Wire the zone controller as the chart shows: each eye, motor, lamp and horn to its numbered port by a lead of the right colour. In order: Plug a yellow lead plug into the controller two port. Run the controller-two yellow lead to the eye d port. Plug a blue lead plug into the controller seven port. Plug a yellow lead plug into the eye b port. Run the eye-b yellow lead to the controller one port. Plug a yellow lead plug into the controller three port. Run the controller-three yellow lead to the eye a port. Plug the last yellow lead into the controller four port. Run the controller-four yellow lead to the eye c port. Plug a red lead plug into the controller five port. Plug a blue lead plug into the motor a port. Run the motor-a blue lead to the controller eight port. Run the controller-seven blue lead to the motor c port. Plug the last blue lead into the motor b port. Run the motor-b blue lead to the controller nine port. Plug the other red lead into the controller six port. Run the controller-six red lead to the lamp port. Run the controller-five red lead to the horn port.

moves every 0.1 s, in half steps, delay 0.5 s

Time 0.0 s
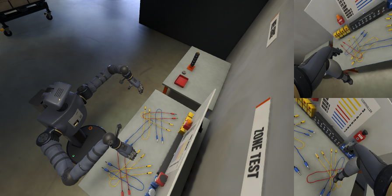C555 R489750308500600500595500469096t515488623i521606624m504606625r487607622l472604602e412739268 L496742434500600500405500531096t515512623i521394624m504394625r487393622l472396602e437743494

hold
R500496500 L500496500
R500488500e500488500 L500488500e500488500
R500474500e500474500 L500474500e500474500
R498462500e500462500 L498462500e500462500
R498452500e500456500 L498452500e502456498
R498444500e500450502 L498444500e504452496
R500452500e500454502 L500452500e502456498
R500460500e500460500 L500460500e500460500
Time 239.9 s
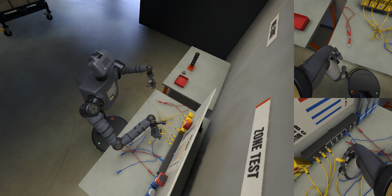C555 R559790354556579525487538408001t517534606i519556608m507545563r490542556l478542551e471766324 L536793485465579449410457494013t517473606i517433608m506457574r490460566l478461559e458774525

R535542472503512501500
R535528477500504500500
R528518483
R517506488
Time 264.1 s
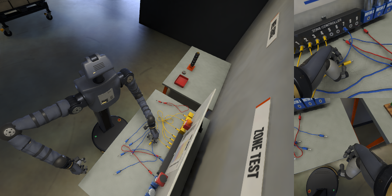C555 R414793293531579553533543416013t517527607i517567607m507544574r490540566l479539559e337691314 L541819348474591469423500564013t517473606i517433608m506457574r490460566l478461559e506788453

L499510501
hold
hold
Lt500495500i500504501
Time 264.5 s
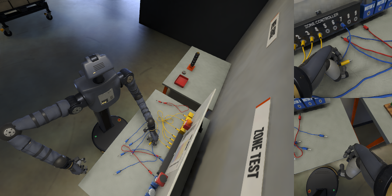C555 R414793293531579553533543416013t517527607i517567607m507544574r490540566l479539559e337691314 L541827345474592469424500565013t517473606i517433608m506457574r490460566l478461559e505789451

hold
Li500502501
Lt500498500i500499500
hold
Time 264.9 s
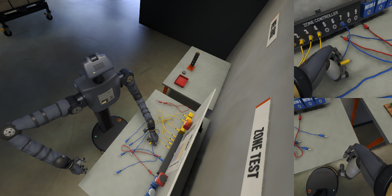C555 R414793293531579553533543416013t517527607i517567607m507544574r490540566l479539559e337691314 L541828345475592469424501565013t517473606i517434607m506457574r490460566l478461559e505789451

Lt500499500
Lt500498500
Lt500498500
Lt500498500
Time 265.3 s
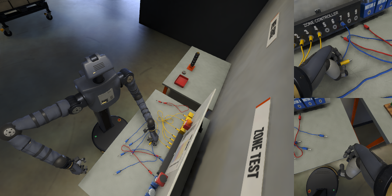C555 R414793293531579553533543416013t517527607i517567607m507544574r490540566l479539559e337691314 L542828345475591469424501565007t517468607i518435608m506457574r490460566l478461559e505789451

Lt500498500i499499501
hold
hold
Lt500502499i500501500
Lt501499497i501504499m500500498r500500498l501500499
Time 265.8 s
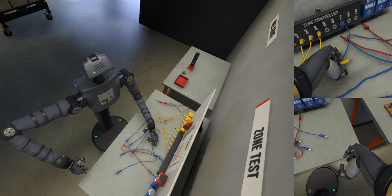C555 R414793293531579553533543416013t517527607i517567607m507544574r490540566l479539559e337691314 L541828345475592469424501565006t517466607i518434607m506457574r490460566l478461559e505789451

Lt500499500i500504501m501500500r499500500l501500500
Li500499502m500500501r500500501
Li499497502r500500501l500500501
hold
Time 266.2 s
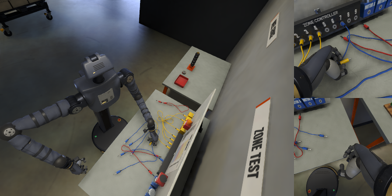C555 R414793293531579553533543416013t517527607i517567607m507544574r490540566l479539559e337691314 L541828345475592469424501565004t517464607i517434607m506457574r490460566l478461559e505789451

Lt500499500
Lt500501500
Lt500499498i500503499m500500499r500500499l500500499
Lt500501500i500502501r500500499l501500500
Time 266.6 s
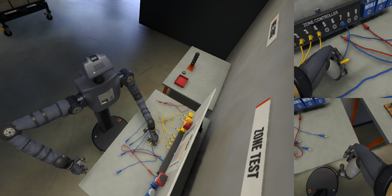C555 R414793293531579553533543416013t517527607i517567607m507544574r490540566l479539559e337691314 L541828345475592469424501565003t518464606i518436607m506457574r490460566l479461559e505789451

Lt500499500i500503501r500499500
Li500498502r500500501l500500501
Lm500500501
hold
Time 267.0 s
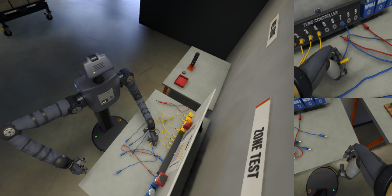C555 R414793293531579553533543416013t517527607i517567607m507544574r490540566l479539559e337691314 L541828345475592469424501565003t517464606i518435607m506457575r490460566l479461560e505789451

Lt500499500
Lt500502499i499501500r500500499l501500499
Lt500497497i500505498m500500497r500500497l501500498
Lt501493495i501509496l501500497
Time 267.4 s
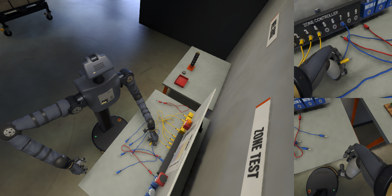C555 R414793293531579553533543416013t517527607i517567607m507544574r490540566l479539559e337691314 L541828345475592469424501565002t517463606i518436607m506457574r490460566l479461560e505789451

Lt501492496i501510497m500500497r500500497
Li501508498m500500497r500500497l501500497
Lt501493497m500500497r500500497
Li501508497m500500497r500500497l500500498
Lt502492496i502509497m500500497r500500497l500500498
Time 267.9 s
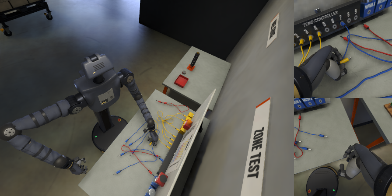C555 R414793293531579553533543416013t517527607i517567607m507544574r490540566l479539559e337691314 L541828345475592469424501565000t517462604i518437606m506457573r490460565l479461559e505789451

Lm500500497l500500498
Lm500500497r500499497l500499498
L499502501
L497494500t501491495i501509496m500499498l500499499
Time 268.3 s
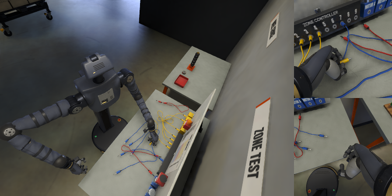C555 R414793293531579553533543416013t517527607i517567607m507544574r490540566l479539559e337691314 L541828345474592469424501565000t517461605i518438606m506457569r490460561l479461555e505789451

L500482503500498500500
L505464507500494500500t501493496i501508497m500499498r499499499l500499499
L515450516497488500500t501496498i500505498m500499498
L524438525496480499500t501497499i500503499l500499499
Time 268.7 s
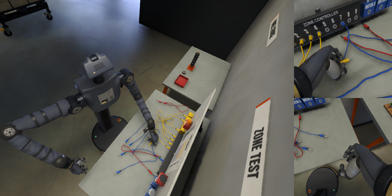C555 R414793293531579553533543416013t517527607i517567607m507544574r490540566l479539559e337691314 L541828345474592469424501564000t518461605i519438606m506457565r490460558l479460553e505789451

L534432534497472497500r500499499
L541428541497464497500t501496498i501504498
L547432546497458494500t501495497i501505497r500498499
L549436550497456494500t501494497i501506497m500500501
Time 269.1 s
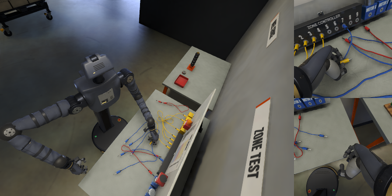C555 R414793293531579553533543416013t517527607i517567607m507544574r490540566l479539559e337691314 L542823346475591468422500562000t517461605i519439607m506455563r490459557l478459552e505789451

L552448553497454494500t501493496i501507497
L556462557495450493500t501492495i501508496
L562478563497446492500t501490494i501509495e478506491
L565490565498442490500e484504491
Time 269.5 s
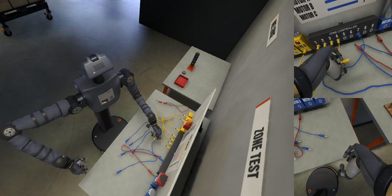C555 R414793293531579553533543416013t517527607i517567607m507544574r490540566l479539559e337691314 L550808354485591461410504543000t518462606i519439607m506455562r490458556l478458551e503790453

L566500567501440490500i502510495e503500497
L566504567501440490500e507500493
L566510564501442490500e511498488
L562520560501444490500e518494489
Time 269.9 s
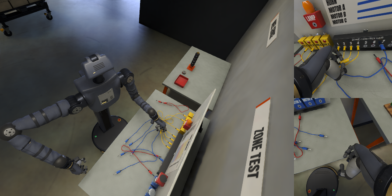C555 R414793293531579553533543416013t517527607i517567607m507544574r490540566l479539559e337691314 L562798365504590456401509509000t518462605i518439607m506455563r490457556l478458551e498791452

L559530557502448491500e518494484
L556542554504452493500e510498474
L551550547504454493500e510498468
L550552540504458493500e523492472
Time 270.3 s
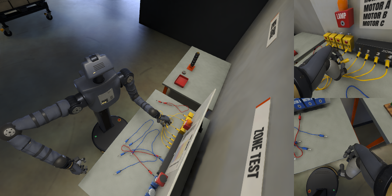C555 R414793293531579553533543416013t517527607i517567607m507544574r490540566l479539559e337691314 L577798380528588462407516467000t518462605i518439607m506455563r490457556l478458551e497791451

L549548529505466494500e536486476
L547542516504474496500t501492496i501508496e540484474
L540532504501482499500t501491495i501509495
L531520496t501490495i502510495
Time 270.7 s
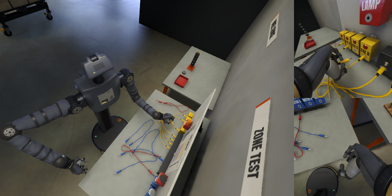C555 R414793293531579553533543416013t517527607i517567607m507544574r490540566l479539559e337691314 L591805392545587478427521435000t518462605i518439607m506455563r490457556l478458551e500791448

L521510492500498500500
L511504494t501493497i502507497m500500499
L506500497t500496498i500504498
hold
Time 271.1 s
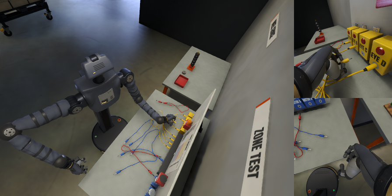C555 R414793293531579553533543416013t517527607i517567607m507544574r490540566l479539559e337691314 L601815398552585491445526421000t518462606i518439607m506455563r490457556l478458551e506788442

hold
L500500500
hold
hold
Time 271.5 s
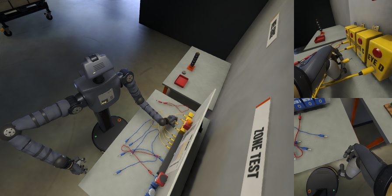C555 R414793293531579553533543416013t517527607i517567607m507544574r490540566l479539559e337691314 L605817397552585492446526420000t518461606i519439607m506455563r490457556l478458551e510786438

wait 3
L506498497503498503500
L511494491505498507500
L519490485506498508500
L525490482506498511500
L525492482506498508500
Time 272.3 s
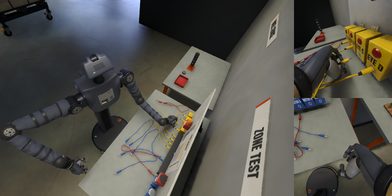C555 R414793293531579553533543416013t517527607i517567607m507544574r490540566l479539559e337691314 L605817396552585492446526420000t517462606i518439607m506455562r490457556l478458551e510786438

L521494486505498507500
L514496491
L510498495
L504500498
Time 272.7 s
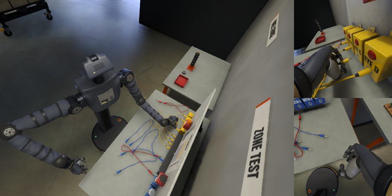C555 R414793293531579553533543416013t517527607i517567607m507544574r490540566l479539559e337691314 L607816395549587496446526420000t517462606i518439607m506455562r490457556l478458551e513784434

hold
hold
hold
hold
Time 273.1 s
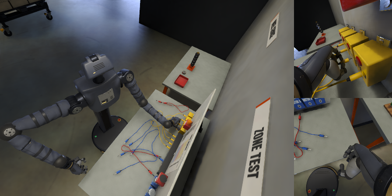C555 R414793293531579553533543416013t517527607i517567607m507544574r490540566l479539559e337691314 L612815392544590499446526420000t517462606i518439607m506455562r490457556l478458551e518780428

hold
hold
L504500498499502499500t501494497i501507497m500500501
L507502495498502496500t501493496
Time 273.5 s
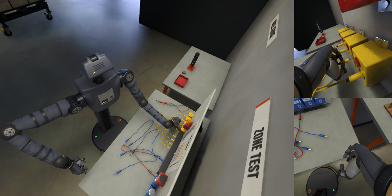C555 R414793293531579553533543416013t517527607i517567607m507544574r490540566l479539559e337691314 L612815392544590499446526420000t517462606i518439607m506455562r490457556l478458551e518780428

L510502493497502494500t502492496i502508496
L514500488t502490495i502510495
L516500485t503489494i502512494
L515502484t503487492i502513492
L515500484t504486491i503515491
L515500484t505484491i504516490
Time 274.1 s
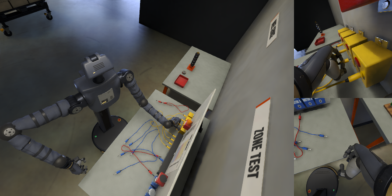C555 R414793293531579553533543416013t517527607i517567607m507544574r490540566l479539559e337691314 L613815392546589498446526420000t516461606i518439608m506455563r490457556l478458551e518780428

L514500485
R503502497 L509500487
hold
hold
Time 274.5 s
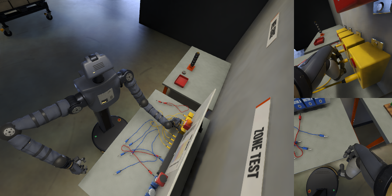C555 R414793293531579553533543416013t517527607i517567607m507544574r490540566l479539559e337691314 L615815390547588497446526420000t516461605i518439607m506455563r490457556l478458551e519779426

L500500497
L494498500
L494500503
hold
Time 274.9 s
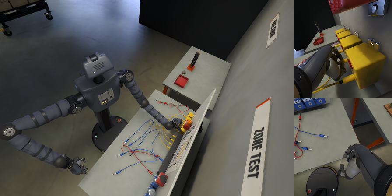C555 R414793293531579553533543416013t517527607i517567607m507544574r490540566l479539559e337691314 L616815389547588497446526420000t516460605i518439607m506455563r490457556l478458551e520778425

Lt503486492i503515491
Lt503486491i503516490
Lt502488493i502513493
Lt500496498i498506497
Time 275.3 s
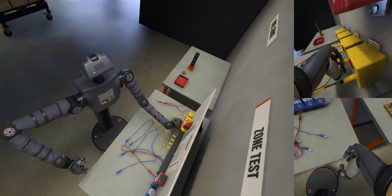C555 R414793293531579553533543416013t517527607i517567607m507544574r490540566l479539559e337691314 L615815389547588497446526420000t517460605i518439608m506455563r490457556l478458551e520778426

Lt499501500i497500499
R500500500 Lt500502500i500498500
Lt500504501i499497499
L500500500t500505501i499496499
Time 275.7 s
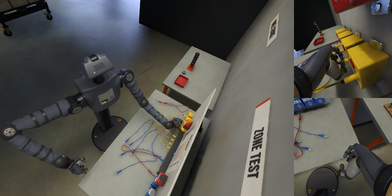C555 R414793293531579553533543416013t517527607i517567607m507544574r490540566l479539559e337691314 L615815390547588497446526420000t519460606i522438608m506455563r490457556l478458551e519779426

Lt500509500i499494499m500501505r500502504l500502504
Lt500508500i500497500m500500506r500501503l500501503
Lt500506500i500500501m500500506r500502507l501502506
Lt500504500m500500506r500501504
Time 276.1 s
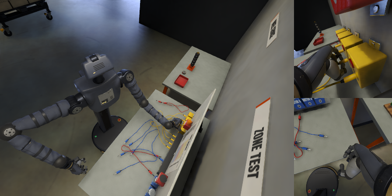C555 R414793293531579553533543416013t517527607i517567607m507544574r490540566l479539559e337691314 L615815389547588497446526420001t517462606i518437608m506455563r490457556l478458551e519779426

Li500501500m500501505r500500504l500500503
Lr500500502l500500502
Lt500502501r500500502
L501500499t500502501m500500501
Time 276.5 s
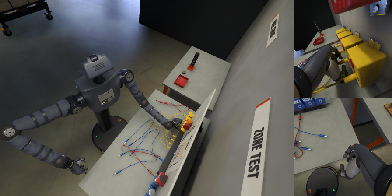C555 R414793293531579553533543416013t517527607i517567607m507544574r490540566l479539559e337691314 L615815389547588497446526420012t517470606i517432607m506455568r490458559l478460554e519779426

Lr500500502l501500501
L497494497r500501501
L493486499r500501501
L484474499
L476464502
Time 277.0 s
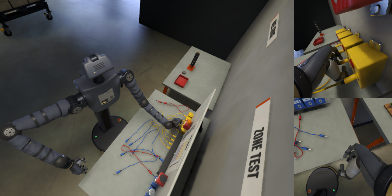C555 R414793293531579553533543416013t517527607i517567607m507544574r490540566l479539559e337691314 L615815390547588497446526420013t517473606i517433608m506456574r490459565l478461559e519779426

L464460510496502502500
L455460519490504505500e476524538
L443466529486506509500t500499500e468528549
L432472538481508512500e456532557
L421478544476512514500e445532563
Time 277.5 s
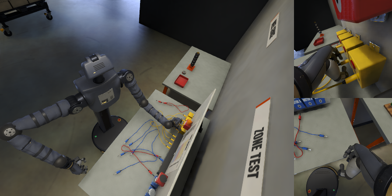C555 R414793293531579553533543416013t517527607i517567607m507544574r490540566l479539559e337691314 L614812389547588497446526420014t517473607i517433608m506456574r490460566l479461559e519779427

L416480547474514517500e440528565
L414482549472514518500e440524562
L417484549474514519500e439520558
L417486549474514519500e446512564
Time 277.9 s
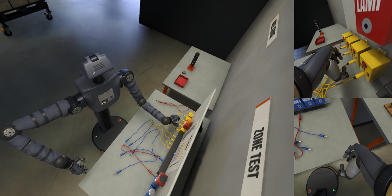C555 R414793293531579553533543416013t517527607i517567607m507544574r490540566l479539559e337691314 L604804392544589490443519420015t517474607i517433608m506456574r490460566l479461559e513784434

L418484547475514521500e456502577
L418484547477514519500e456498571
L423484546478514521500
L429488541480514519500e454496547
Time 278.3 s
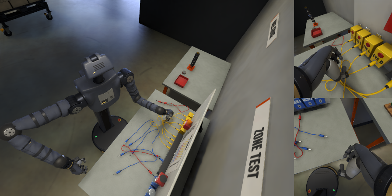C555 R414793293531579553533543416013t517527607i517567607m507544574r490540566l479539559e337691314 L586799401532590469434497425014t517473607i517433608m506456574r490460566l479461559e501790448

L442490533484512518500e468488558
L459492524488508513500e481488547
L475494515492506509500
L488498508
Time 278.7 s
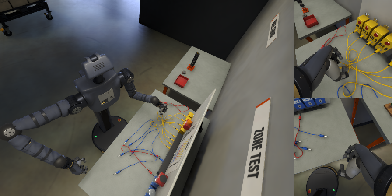C555 R414793293531579553533543416013t517527607i517567607m507544574r490540566l479539559e337691314 L568796411515586451429475434014t517473607i517433608m506456574r490460566l479461559e490792462

hold
hold
hold
hold
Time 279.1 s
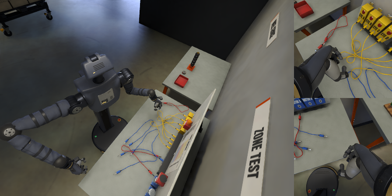C555 R414793293531579553533543416013t517527607i517567607m507544574r490540566l479539559e337691314 L555793418501580440428459444014t517473607i517433608m506456574r490460566l479461559e482790473

B500500506
B500500516
B500500529
L501500501 B500500540
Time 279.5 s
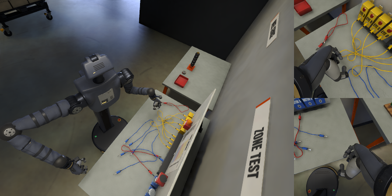C555 R414793293531579553533543416013t517527607i517567607m507544574r490540566l479539559e337691314 L553793419499579439428457446014t517473607i517433608m506456574r490460566l479461559e481790474

R503498500 B500500550
L501500504 B500500559
R503500500 B500500567
B500500573
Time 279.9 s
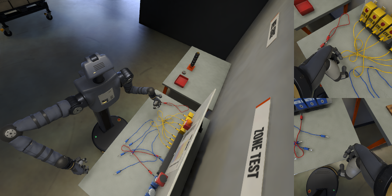C555 R418793292530579554535543417013t517527607i517567607m507544574r490540566l479539559e339691313 L553793422501579439429457444014t517473607i517433608m506456574r490460566l479461559e480790475

R501500502 B500500577
B500500579
B500500579
B500500578
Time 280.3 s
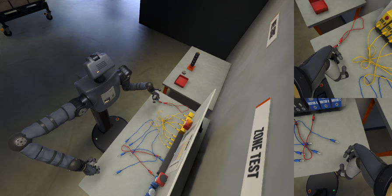C555 R438793293521579558548543424013t517527607i517567607m507544574r490540566l479539559e355691302 L552793443510579440439457434014t517473607i517433608m506456574r490460566l479461559e472790482

B500500576
B500500571
B500500564
B500500555
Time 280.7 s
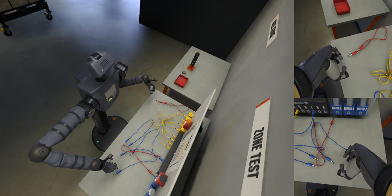C555 R467793300507579561564543436013t517527607i517567607m507544574r490540566l479539559e384692290 L544793472523579443456457421014t517473607i517433608m506456574r490460566l479461559e457790492

B500500546
R498500498 L500500498 B500500536
B500500525
B500500512
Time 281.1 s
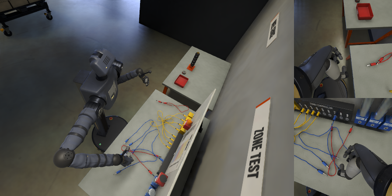C555 R493793313494579561576543452013t517527607i517567607m507544574r490540566l479539559e414692284 L530793497535579450474457414014t517473607i517433608m506456574r490460566l479461559e441790498

R498500498 L502500498
hold
hold
hold
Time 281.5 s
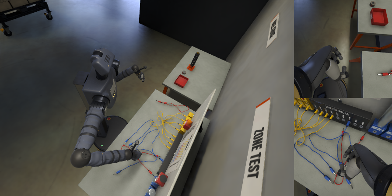C555 R506793323486579560582543462013t517527607i517567607m507544574r490540566l479539559e434692285 L519793510541579455485457411014t517473607i517433608m506456574r490460566l479461559e430790500

hold
hold
R500502502
R500504508500496500500
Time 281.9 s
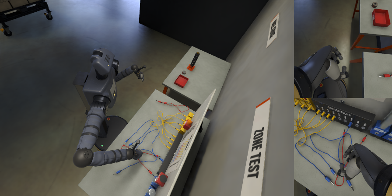C555 R507793324485579560582543463013t517527607i517567607m507544574r490540566l479539559e437691285 L519793511542579455486457411014t517473607i517433608m506456574r490460566l479461559e429790500

R503506518500492500500
R505510526500490500500
R508514534500488498500e500548492
R512516537500486498500e495562490
R516514541500486496500e498568492
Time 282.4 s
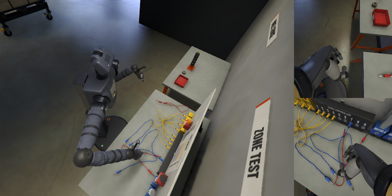C555 R507793324485579560582543463013t517527607i517567607m507544574r490540566l479539559e437692285 L519793511542579455486457411014t517473607i517433608m506456574r490460566l479461559e429790500

R520514541496488492500
R528514541493488490500
R536512536491492488500
R544506530489496485500e497598510
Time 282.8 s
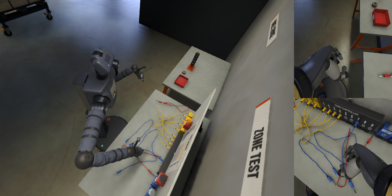C555 R508796330481579558585543470013t517527607i517567607m507544574r490540566l479539559e437698284 L519793511542579455486457411014t517473607i517433608m506456574r490460566l479461559e429790500

R551502523487504481500e497602518
R557498515485512481500e495608526
R562488503485518479500e498606534
R562484489485528477500e494608544
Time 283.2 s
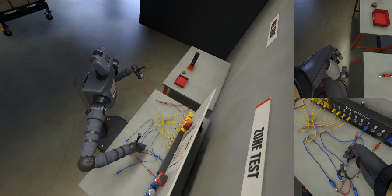C555 R513799338480582554590537477013t517527607i517567607m507544574r490540566l479539559e437714283 L519793511542579455486457411014t517473607i517433608m506456574r490460566l479461559e429790500

R559480475485538477500e493608552
R552476461487546479500e495604562
R541474448489554481500e496598568
R525476437491560482500e494592576
